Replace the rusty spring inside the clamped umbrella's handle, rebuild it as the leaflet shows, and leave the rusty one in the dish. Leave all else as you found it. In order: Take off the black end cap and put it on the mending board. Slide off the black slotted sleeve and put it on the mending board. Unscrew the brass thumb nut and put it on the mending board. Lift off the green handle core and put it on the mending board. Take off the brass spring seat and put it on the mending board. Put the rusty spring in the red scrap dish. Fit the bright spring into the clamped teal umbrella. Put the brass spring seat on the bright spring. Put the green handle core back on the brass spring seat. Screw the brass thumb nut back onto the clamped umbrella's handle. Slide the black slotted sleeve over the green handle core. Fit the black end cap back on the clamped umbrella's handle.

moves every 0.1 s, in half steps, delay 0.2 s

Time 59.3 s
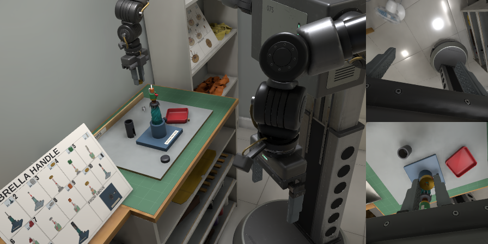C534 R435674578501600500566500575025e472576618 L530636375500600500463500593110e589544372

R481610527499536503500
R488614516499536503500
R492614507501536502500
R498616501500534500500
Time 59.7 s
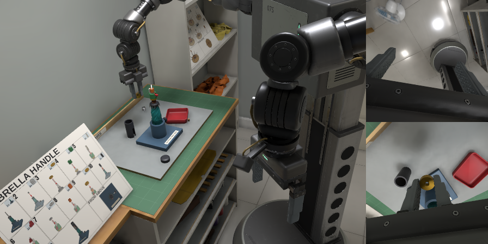C534 R431696584500600500582500557025e470590616 L530636375500600500463500593110e589544372

R499614498498534501500
R501598497499530503500
R502578499501524502500
R502552499
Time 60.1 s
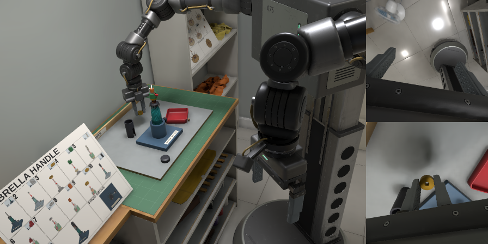C534 R430718584500600500593500536025e468606610 L530637375500600500463500593110e589544372

R502532499498504501500
R502514499
hold
R500502500500500500500
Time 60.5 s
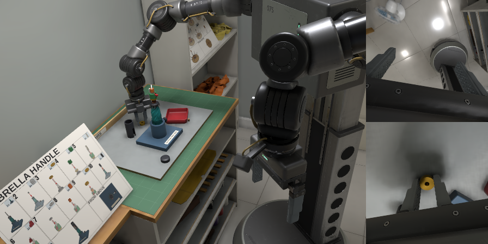C534 R431726584500600500595500531025e468612607 L531636375500600500463500593110e589544372

hold
hold
R500502500500500500511
hold
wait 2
